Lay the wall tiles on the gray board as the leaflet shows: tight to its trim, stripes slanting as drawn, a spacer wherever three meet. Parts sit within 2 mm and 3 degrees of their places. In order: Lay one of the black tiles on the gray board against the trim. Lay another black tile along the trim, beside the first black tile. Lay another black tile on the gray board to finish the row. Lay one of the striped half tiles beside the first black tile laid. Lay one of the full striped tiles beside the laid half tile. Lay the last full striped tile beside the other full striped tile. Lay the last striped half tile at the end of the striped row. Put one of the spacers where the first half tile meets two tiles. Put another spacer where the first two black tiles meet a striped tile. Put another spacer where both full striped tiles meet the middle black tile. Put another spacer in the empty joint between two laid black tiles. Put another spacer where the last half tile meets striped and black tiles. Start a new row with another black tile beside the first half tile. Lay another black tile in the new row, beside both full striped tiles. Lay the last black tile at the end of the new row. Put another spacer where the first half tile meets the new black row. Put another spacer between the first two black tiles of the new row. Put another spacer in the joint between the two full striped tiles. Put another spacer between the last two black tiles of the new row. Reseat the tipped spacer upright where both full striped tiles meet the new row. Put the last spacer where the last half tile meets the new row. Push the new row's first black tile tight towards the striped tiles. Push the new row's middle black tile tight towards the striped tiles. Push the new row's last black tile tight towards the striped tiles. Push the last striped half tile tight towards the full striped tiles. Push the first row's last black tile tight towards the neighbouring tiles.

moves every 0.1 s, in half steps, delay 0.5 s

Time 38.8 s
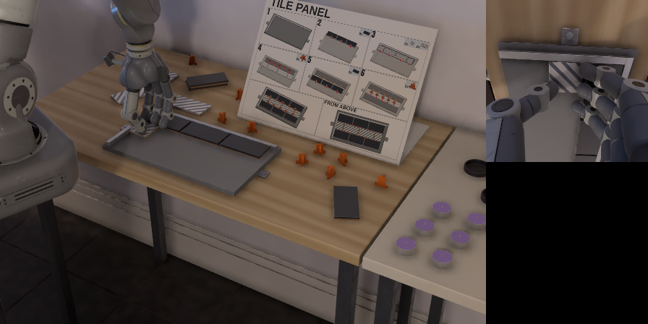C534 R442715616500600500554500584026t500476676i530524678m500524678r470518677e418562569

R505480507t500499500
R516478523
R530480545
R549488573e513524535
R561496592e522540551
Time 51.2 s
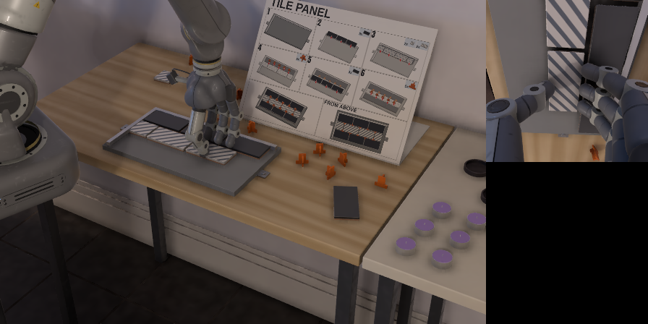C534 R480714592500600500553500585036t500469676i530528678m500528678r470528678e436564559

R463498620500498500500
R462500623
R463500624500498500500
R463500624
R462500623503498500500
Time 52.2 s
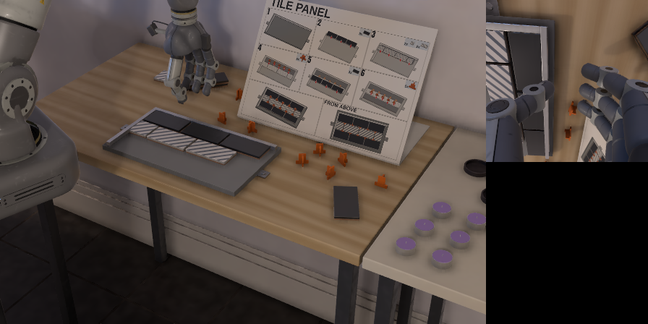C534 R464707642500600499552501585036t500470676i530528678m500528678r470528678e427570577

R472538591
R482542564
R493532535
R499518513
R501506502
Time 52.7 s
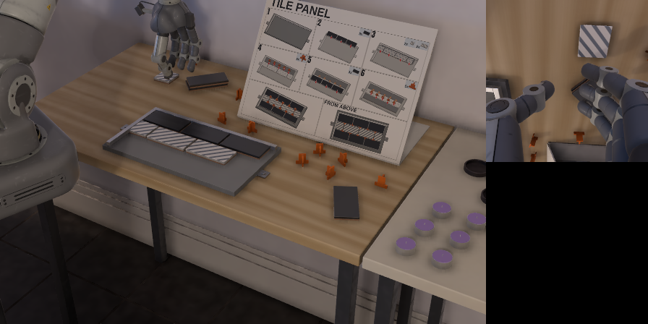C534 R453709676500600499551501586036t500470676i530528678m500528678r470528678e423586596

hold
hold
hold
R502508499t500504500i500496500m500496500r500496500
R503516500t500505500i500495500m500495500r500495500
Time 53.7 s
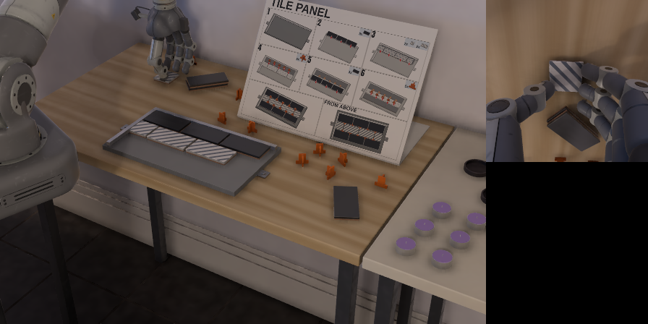C534 R449718688500600500550500586032t500471676i530526678m500526678r470527678e421602606

R500504497t500505498i500497499m500498499r500499499
R502496496t500507498i500496499m500496499
R504484492t500507498r500498499
R511460475
R521442450
R534444424
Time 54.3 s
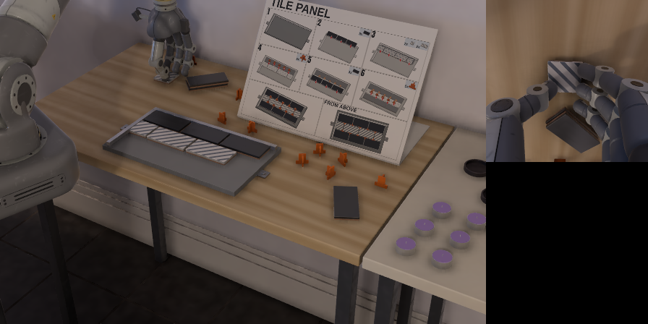C534 R450718689500600500550500586026t500474676i530523678m500523678r470522678e421602606

R542458404498502501500
R548476395
R550490391
R549498389
R549500389498502501500
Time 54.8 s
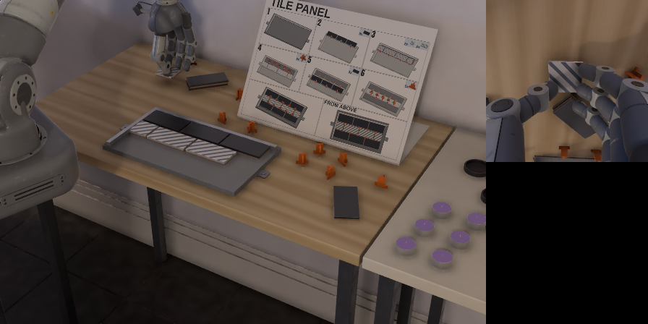C534 R452711683500600500550499586026t500475676i530524679m500524678r470520677e422594601

R547500390
R548500392
R548500392
R547500390
R549498389500502500500
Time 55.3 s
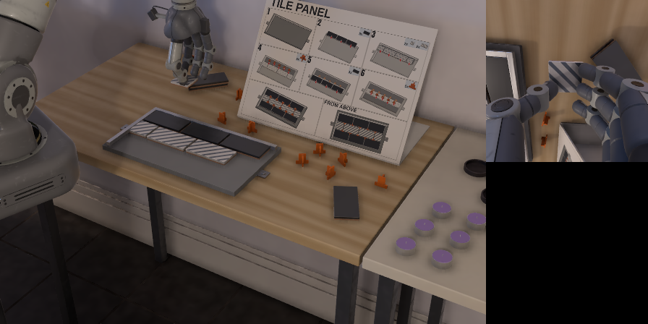C534 R466705654500600501551499586026t500475676i530524679m500524678r470520677e427576584

R550498391
R550500391497502500500
R548502392
R547502393
R543508398500502500500
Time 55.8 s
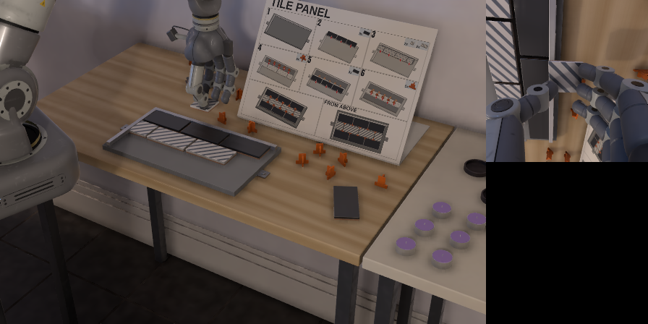C534 R480705623500600500552500586026t500475676i530524679m500524678r470520677e433568569

R535522418e524506478
R527530441
R515526470
R506518488
R500508497
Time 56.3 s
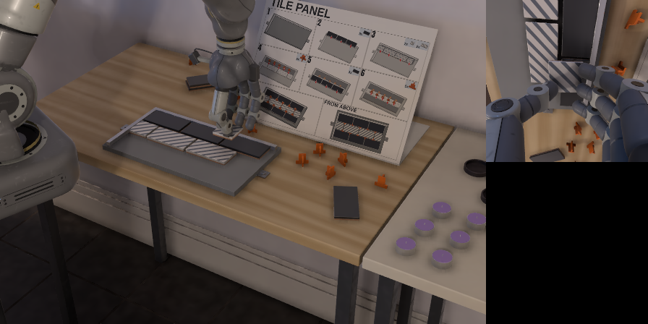C534 R494705593500600500553500585026t500475676i530524679m500524678r470520677e438563555

hold
hold
R498502501
R498506501500502500500
R497514500
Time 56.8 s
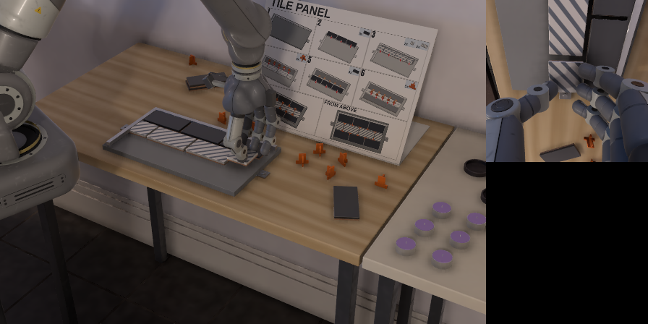C534 R500711579500600500553500585026t500475676i530524679m500524678r470520677e444566551

R499520498
hold
R500502500
R500500500
hold
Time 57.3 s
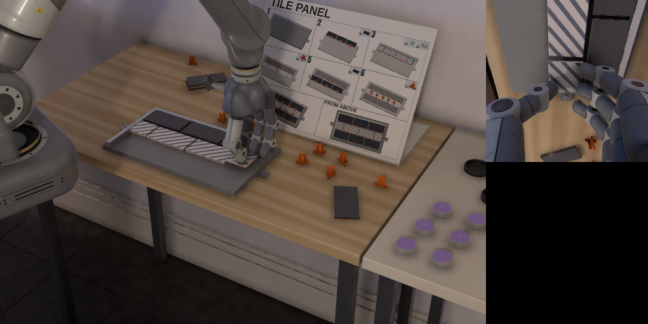C534 R500713579500600500554500584026t500475676i530524679m500524678r470520677e445566552

hold
R500502500t500504499i500498499m500498499r500502501
Rt500498499i500501499m500501499r500505500
Rt500495500i500504500m500504500r500507501
Rt500494500i500505500m500504500r500506500
R500498500i500504500
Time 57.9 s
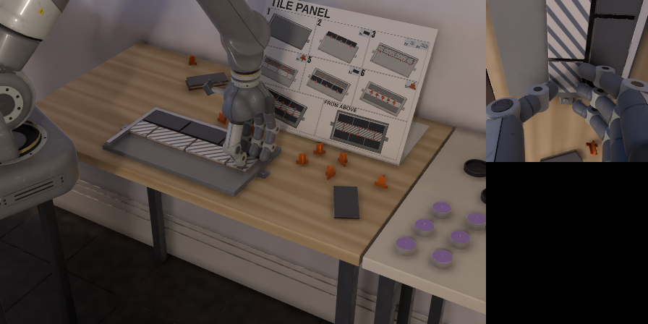C534 R500715579500600500554500584026t500475676i530524679m500524678r470520677e446567553

R500496500t500496501r500502500
R502490499t500498500
R506480501502496499500t500500501
R521470502503486498500t500501500
R540466504508476497500t500501500
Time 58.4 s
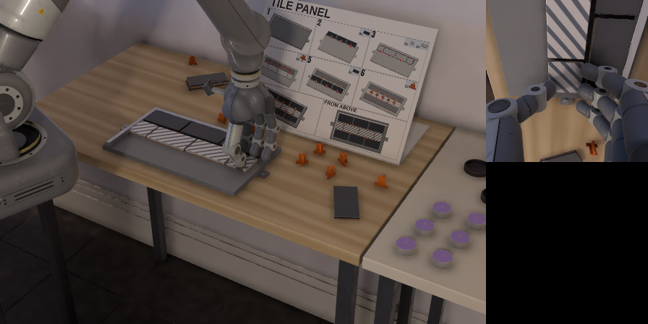C534 R500715579500600500554500584033t500471675i530527678m500527678r470527678e446567553

R562478505511466495500
R581494504514458495500
R588502506517452496500
R588504506517454496500
R570512504515462497500
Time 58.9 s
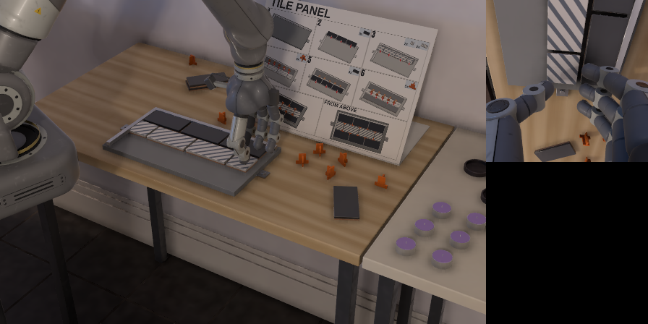C534 R503710580501600502548497588036t500469676i530528678m500528678r470528678e445566550

R550522504513472498500
R528522502509484499500
R511516502
R501508502
R498502501500500500500
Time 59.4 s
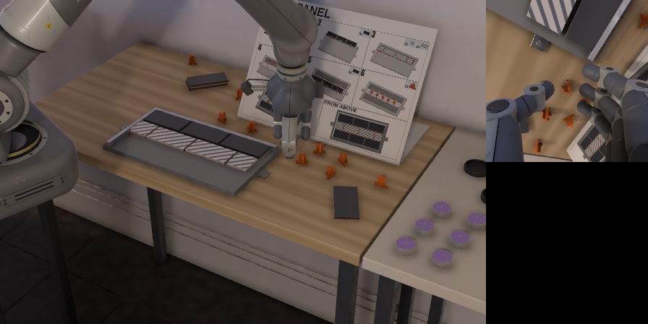C534 R525709582501599516508484598036t500470676i530528678m500528678r470528678e458572539

hold
hold
R497510500t500504500i500496500m500496500r500497500
R497518500t500512500i500488500m500488500r500489500
R497522500t500512500m500488500r500489500
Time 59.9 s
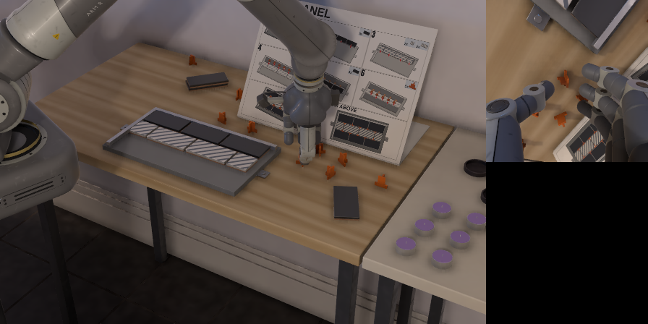C534 R530713583499598521498479598036t500470676i530528678m500528678r470528678e465579535

R497518500t500511500i500489500m500493500r500489500
R497510500t500503499i500498500r500499500
R500502500t500503500i500497500m500497500r500498500
Ri500499500m500498500
Rt500505498i500497499m500497499r500497499
Rt500507497i500497499m500496498r500497499
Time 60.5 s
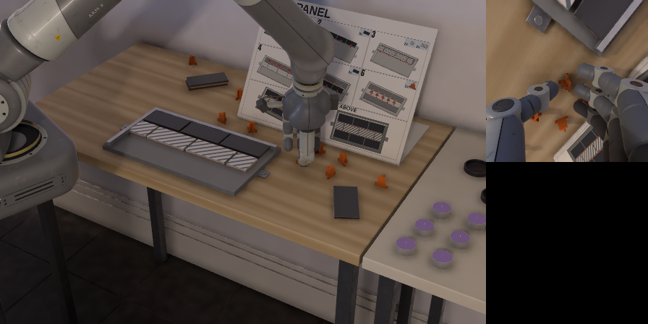C534 R530716583499598521498479598019t500478676i530520678m500519678r470520678e467581535

Rr500497499
R498492501t500506498i500498499m500495498
R494480502m500494498
R477458512499506498500
R453444521497510500500i500499500r500499500
R426448533497516500500
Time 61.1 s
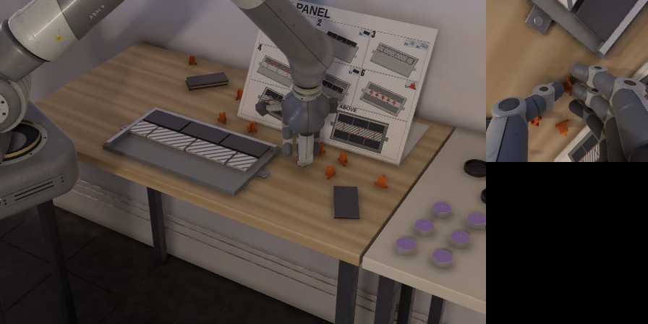C534 R530717583499598521498479598010t500484675i530514678m500517678r470514677e467581535

R408464543497520502500m500493498
R399482548497520502500
R397494549497520502500
R396498547497520502500
R396498547496520501500
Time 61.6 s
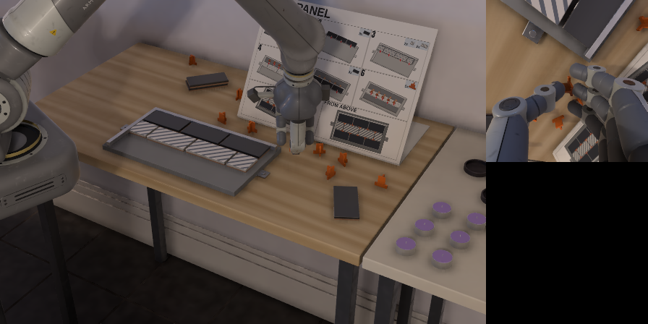C534 R524709585501598520502480598009t500485675i530512677m500517678r470512677e460574536

R394500548496520501500
R396500550497520502500
R396500547495520503500
R396500547495520503500
R397502549497522502500
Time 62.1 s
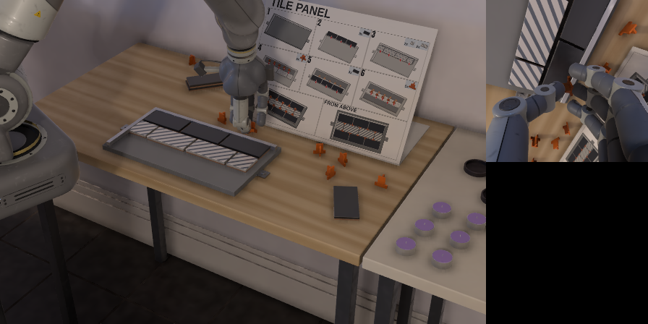C534 R497704597504598517521482596009t500485675i530511677m500517678r470512677e442562545

R404508544497520502500
R422520536498516501500
R445530527498512501500
R469526515500508503500
R489516505
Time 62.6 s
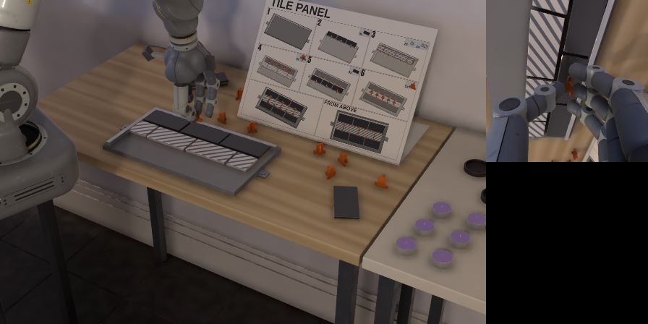C534 R467704610505599512540486591009t500485675i530511677m500517678r470512677e425557555

R497508500
hold
hold
hold
R499500498503500498500
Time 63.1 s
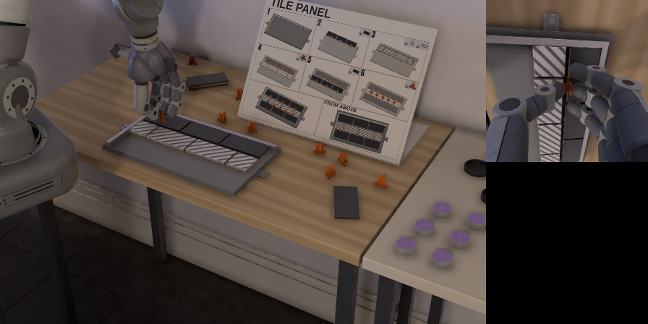C534 R448709619506599510553489584009t500485675i530511677m500517678r470512677e416559565

R498504497504500495500
R498512497
R499518498502498499500
R500514500
R500504500
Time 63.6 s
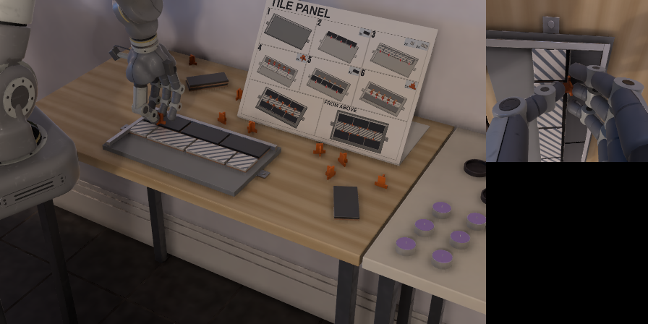C534 R448711619506599510553489584009t500485675i530511677m500517678r470512677e417559565

hold
hold
Rt500503499m500494498
R500502500t500501500m500498500
Rt500499500i500501500m500501500r500501500
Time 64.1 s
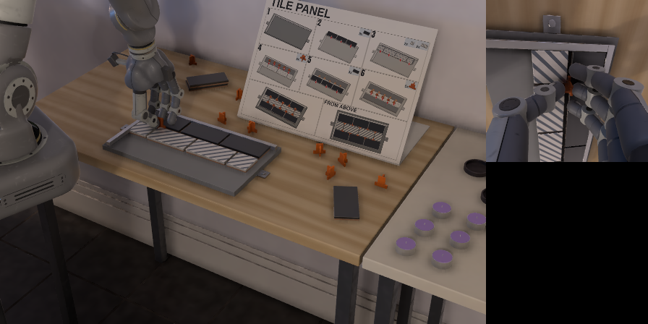C534 R448714618508599512552486584009t500485675i530511677m500517678r470512677e417560567

R500500500t500498500i500503500m500502500r500503500
R500498500t500496500i500504500m500503500r500504500
R500496500t500495500i500505500m500504500r500505500
R502488499t500492501i500510501m500506500r500509501
R508480501500502500500t500493500r500508501
